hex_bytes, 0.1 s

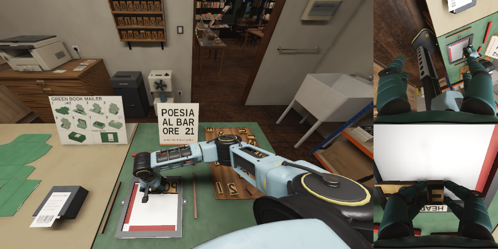R -150 626 212, 0 100 0, -100 0 -1, 33, tips 19 -25 131, 19 24 131, -19 24 131, -19 -24 131. L -472 305 -89, 36 92 16, 28 -27 92, 112, tips 19 66 131, 19 -66 131, -19 -66 131, -19 66 131. Base. Camera 654, 0 70 72, 100 0 0

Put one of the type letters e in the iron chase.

7FF8067E78F87F4802A8E8007EF8008008188008008228008007EA800800800800800800800000800800800800800800800800800800800800800800800
